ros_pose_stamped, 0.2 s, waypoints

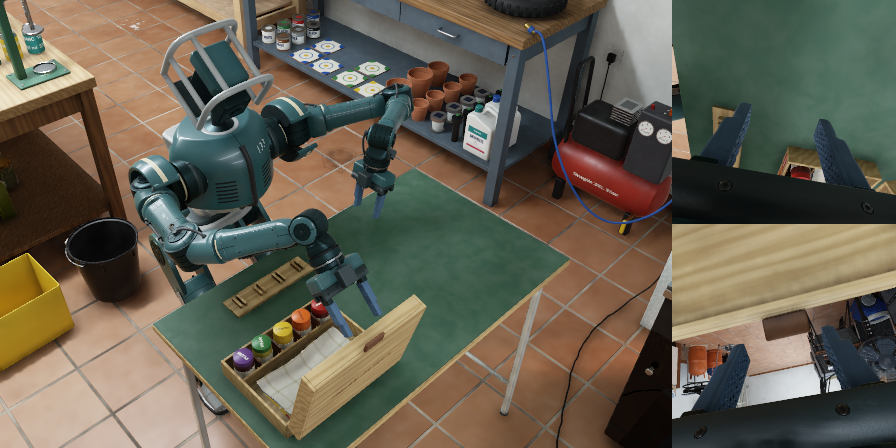R 726 -165 327, 71 1 -71, 1 100 2, 68. L 364 216 181, 0 -20 -98, 100 2 0, 59. Base. Camera 1342 -797 1333, -56 51 -65, 68 73 0
right_pose: {position: {x: 0.7261, y: -0.1647, z: 0.3273}, orientation: {x: 0.007, y: 0.924, z: 0.006, w: 0.382}}
right_gripper: {position: 0.0683}
left_pose: {position: {x: 0.3639, y: 0.2157, z: 0.1812}, orientation: {x: 0.698, y: 0.709, z: -0.072, w: 0.074}}
left_gripper: {position: 0.0595}
base: {forward: 0.0000, left: 0.0000, turn_left: 0.000}

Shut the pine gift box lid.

right_pose: {position: {x: 0.7391, y: -0.1637, z: 0.3163}, orientation: {x: 0.007, y: 0.924, z: 0.006, w: 0.383}}
left_pose: {position: {x: 0.3641, y: 0.2154, z: 0.1812}, orientation: {x: 0.698, y: 0.709, z: -0.072, w: 0.074}}
base: {forward: 0.0000, left: 0.0002, turn_left: 0.000}
